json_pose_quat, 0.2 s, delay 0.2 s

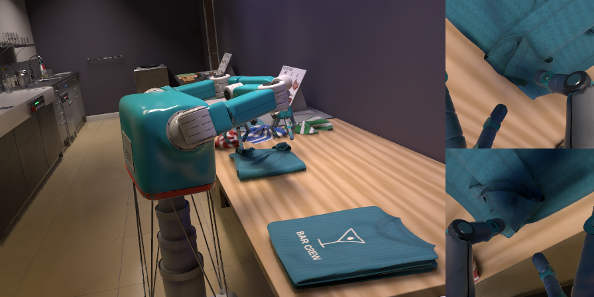R 344 156 902, 3 22 -97, -98 20 1, 46, tips 0 -30 123, 95 0 110, 0 30 123, -97 0 108. L 539 105 902, 1 7 -100, -99 16 1, 46, tips 0 30 123, 96 0 108, 0 -30 123, -92 0 112. Base. Camera -269 -1343 1357, 33 90 -29, 92 -37 -11
{"right": {"position": [0.344, 0.156, 0.902], "rotation": [0.084, -0.630, 0.769, 0.076], "gripper": 0.046, "thumb": [0.000, -0.030, 0.123], "index": [0.095, 0.000, 0.110], "middle": [0.000, 0.030, 0.123], "ring": [-0.097, 0.000, 0.108]}, "left": {"position": [0.539, 0.105, 0.902], "rotation": [0.027, -0.646, 0.762, 0.026], "gripper": 0.046, "thumb": [0.000, 0.030, 0.123], "index": [0.096, 0.000, 0.108], "middle": [0.000, -0.030, 0.123], "ring": [-0.092, 0.000, 0.112]}, "base": [0.000, 0.000, 0.000]}

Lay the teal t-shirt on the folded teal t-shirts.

{"right": {"position": [0.339, 0.138, 0.927], "rotation": [0.064, -0.694, 0.714, 0.057], "index": [0.097, 0.000, 0.108], "ring": [-0.096, 0.000, 0.109]}, "left": {"position": [0.536, 0.092, 0.930], "rotation": [0.016, -0.750, 0.661, 0.014], "thumb": [0.000, 0.030, 0.124], "index": [0.096, 0.000, 0.109], "ring": [-0.096, 0.000, 0.108]}}
